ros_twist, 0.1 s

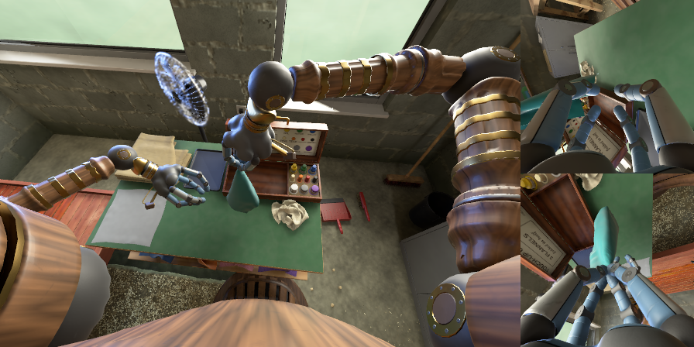R 452 90 1208, 8 29 -95, -40 89 24, 0, tips 0 -10 180, 11 0 182, 1 9 179, -12 4 180. L 430 259 1000, -11 -76 -64, -64 55 -54, 44, tips 0 32 179, 32 0 179, 0 -32 179, -32 0 179. Camera 103 6 1702, 53 4 -85, 7 -100 0

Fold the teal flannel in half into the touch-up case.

right_twist: {linear: {x: 0.000, y: -0.002, z: -0.004}, angular: {x: -0.04, y: -0.07, z: 0.49}}
right_gripper: {position: 0.000}
right_thumb: {thumb_x: 0.000, thumb_y: -0.013, thumb_z: 0.012}
right_index: {index_x: 0.022, index_y: 0.000, index_z: 0.011}
right_middle: {middle_x: 0.000, middle_y: 0.012, middle_z: 0.011}
right_ring: {ring_x: -0.022, ring_y: -0.001, ring_z: 0.011}
left_twist: {linear: {x: 0.000, y: 0.000, z: 0.000}, angular: {x: 0.00, y: 0.00, z: 0.00}}
left_gripper: {position: 0.045}
left_thumb: {thumb_x: 0.000, thumb_y: 0.000, thumb_z: 0.000}
left_index: {index_x: 0.000, index_y: 0.000, index_z: 0.000}
left_middle: {middle_x: 0.000, middle_y: 0.000, middle_z: 0.000}
left_ring: {ring_x: 0.000, ring_y: 0.000, ring_z: 0.000}
